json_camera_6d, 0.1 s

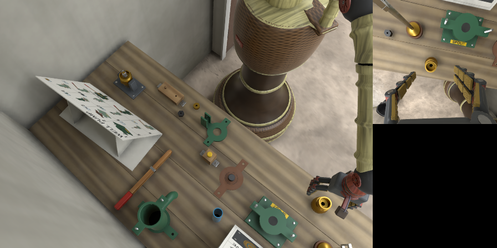R 464 238 1001, 5 39 92, -88 -42 22, 105. Camera 1975, -6 -39 -92
{"arm": {"position": [0.464, 0.238, 1.001], "rotation": [-0.471, 0.821, -0.322, -0.881, -0.419, 0.220], "gripper": 0.105}}

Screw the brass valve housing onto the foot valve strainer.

{"arm": {"position": [0.466, 0.249, 1.018], "rotation": [-0.472, 0.822, -0.318, -0.880, -0.417, 0.229], "gripper": 0.105}}
